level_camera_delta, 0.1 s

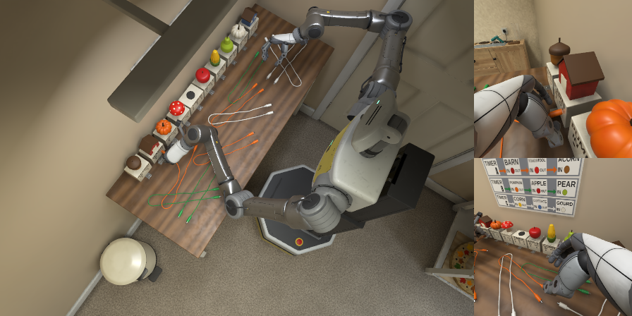R 227 1310 853, -26 84 -48, -88 0 48, 40, tips 14 23 134, 25 79 135, 6 79 135, -11 80 131. L -245 1477 464, -45 85 27, 51 0 86, 24, tips 15 -23 122, 17 -79 123, 7 -47 80, -11 -43 71. Base. Camera 1513, 5 96 29, 100 -6 0

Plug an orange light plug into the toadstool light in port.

R500500500500500500499t500500500i500500500m500500500r500500500 L506486497500504500501t500500500i500500500m500500500r500500500
